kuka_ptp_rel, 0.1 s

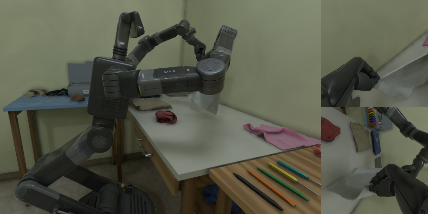R joints 107 21 -61 78 112 -76 -77, 549 31 1077, 49 35 -80, -59 81 0, 0, tips 16 39 126, 22 54 126, 6 52 127, -13 49 123, -27 49 109. L joints 150 44 -107 96 88 -82 56, 550 232 1134, 12 5 -99, -98 -14 -13, 0, tips 14 -45 123, 21 -49 125, 4 -48 124, -13 -47 122, -28 -49 110. Torso joints 171. Base. Camera 105 -900 1139, 17 95 -26, 99 -17 4

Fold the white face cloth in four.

R: PTP_REL {A1 0.88, A2 -1.33, A3 0.14, A4 -2.74, A5 1.08, A6 -2.44, A7 -1.28}
L: PTP_REL {A1 -0.10, A2 1.19, A3 -0.04, A4 1.65, A5 -0.77, A6 0.59, A7 0.37}
